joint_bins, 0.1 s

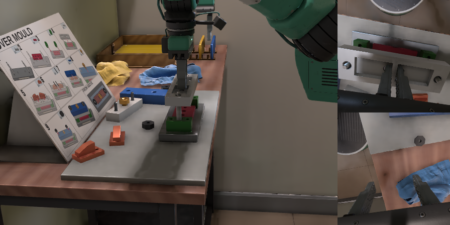R joints 111 39 -100 115 -74 86 -32, 497 -133 1022, 0 0 -100, 96 28 0, 69. L joints -46 140 49 133 109 -62 93, 407 179 971, 0 -1 -100, -28 96 0, 9. Torso joints 579. Base. Camera -40 1187 1298, 41 -85 -34, -91 -42 -3

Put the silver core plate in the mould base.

128 128 128 128 128 128 128 159 125 130 126 128 124 131 130 0 128 128 128 128
